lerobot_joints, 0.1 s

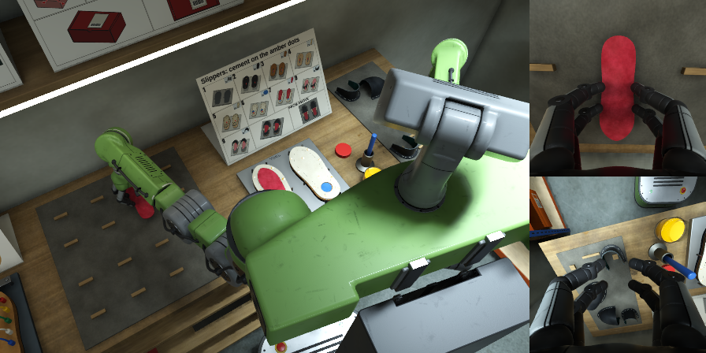R joints 29 -13 92 38 69 -158 -51, 453 -401 183, 0 0 -100, 0 100 0, 32, tips 19 -24 147, 18 24 147, -18 24 147, -18 -24 147. L joints 26 33 26 36 142 115 37, 585 444 29, 0 0 -100, -20 98 0, 35, tips 19 25 146, 18 -26 146, -18 -30 146, -18 30 146. Torso joints 749. Base. Camera -196 302 1192, 52 -18 -84, -33 -94 0
{"right_j1.pos": 28.9, "right_j2.pos": -13.4, "right_j3.pos": 91.8, "right_j4.pos": 37.9, "right_j5.pos": 68.5, "right_j6.pos": -157.5, "right_j7.pos": -50.6, "right_grip.pos": 25, "right_thumb_x.pos": 18.6, "right_thumb_y.pos": -24.1, "right_thumb_z.pos": 146.6, "right_index_x.pos": 18.4, "right_index_y.pos": 23.8, "right_index_z.pos": 146.6, "right_middle_x.pos": -18.4, "right_middle_y.pos": 23.7, "right_middle_z.pos": 146.8, "right_ring_x.pos": -18.4, "right_ring_y.pos": -23.6, "right_ring_z.pos": 146.6, "left_j1.pos": 26.1, "left_j2.pos": 32.6, "left_j3.pos": 25.9, "left_j4.pos": 35.6, "left_j5.pos": 141.8, "left_j6.pos": 115.3, "left_j7.pos": 37.0, "left_grip.pos": 28, "left_thumb_x.pos": 18.6, "left_thumb_y.pos": 25.2, "left_thumb_z.pos": 146.1, "left_index_x.pos": 18.4, "left_index_y.pos": -25.5, "left_index_z.pos": 145.6, "left_middle_x.pos": -18.4, "left_middle_y.pos": -30.4, "left_middle_z.pos": 146.1, "left_ring_x.pos": -18.4, "left_ring_y.pos": 30.2, "left_ring_z.pos": 146.3, "t1.pos": 748.5, "forward.pos": 0.0, "left.pos": 0.0, "turn_left.pos": 0.0}

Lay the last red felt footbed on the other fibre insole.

{"right_j1.pos": 28.8, "right_j2.pos": -13.4, "right_j3.pos": 91.8, "right_j4.pos": 37.8, "right_j5.pos": 68.5, "right_j6.pos": -157.5, "right_j7.pos": -50.6, "right_grip.pos": 26, "right_thumb_x.pos": 18.6, "right_thumb_y.pos": -24.1, "right_thumb_z.pos": 146.6, "right_index_x.pos": 18.4, "right_index_y.pos": 23.5, "right_index_z.pos": 146.9, "right_middle_x.pos": -18.4, "right_middle_y.pos": 23.6, "right_middle_z.pos": 146.9, "right_ring_x.pos": -18.4, "right_ring_y.pos": -23.8, "right_ring_z.pos": 146.9, "left_j1.pos": 26.1, "left_j2.pos": 32.8, "left_j3.pos": 25.8, "left_j4.pos": 35.5, "left_j5.pos": 141.8, "left_j6.pos": 115.3, "left_j7.pos": 37.0, "left_grip.pos": 13, "left_thumb_x.pos": 18.6, "left_thumb_y.pos": 19.2, "left_thumb_z.pos": 145.1, "left_index_x.pos": 18.4, "left_index_y.pos": -18.5, "left_index_z.pos": 144.6, "left_middle_x.pos": -18.4, "left_middle_y.pos": -21.4, "left_middle_z.pos": 145.1, "left_ring_x.pos": -18.4, "left_ring_y.pos": 21.2, "left_ring_z.pos": 145.3, "t1.pos": 748.4, "forward.pos": 0.2, "left.pos": 0.0, "turn_left.pos": 0.0}
